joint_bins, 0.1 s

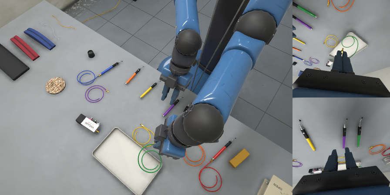R joints -46 33 63 -11 -74 30, 552 207 867, 40 13 -91, -29 96 2, 25. L joints 16 46 55 19 -93 -67, 707 324 945, 21 -28 -94, 79 61 0, 5. Torso joints 693. Camera 826 429 1518, -29 -38 -88, -76 65 -3

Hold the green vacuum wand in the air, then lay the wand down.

121 134 112 121 140 136 67 130 131 123 128 130 125 1 128
